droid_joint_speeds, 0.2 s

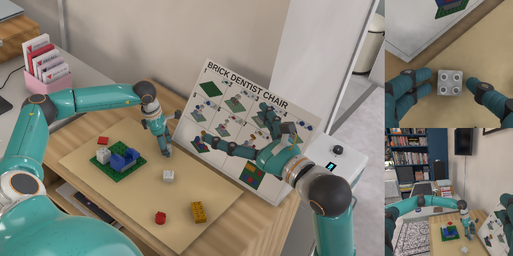R joints 95 49 24 125 100 -86 108, 389 -118 502, 31 95 -7, 95 -31 3, 126, tips 0 -75 146, 12 74 147, -12 74 147. L joints 98 66 -62 82 -90 71 -100, 652 219 34, 22 -25 -94, -74 -67 0, 44, tips 0 31 145, 12 -30 146, -12 -30 147. Torso joints 328. Base. Camera -302 -397 1140, 65 36 -67, 55 -83 9

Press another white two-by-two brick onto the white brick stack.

[0.00, 0.00, 0.00, 0.00, 0.00, 0.00, 0.00, 0.00, 0.000, 0.000, 0.000, 0.000, 0.000, 0.000, 0.000, 0.000, 0.000, 0.00, -0.01, 0.00, -0.01, 0.00, -0.01, -0.01, 0.65, 0.000, 0.000, 0.000, 0.000, 0.000, 0.000, 0.000, 0.000, 0.000, 0.000, 0.000, 0.000, 0.00]
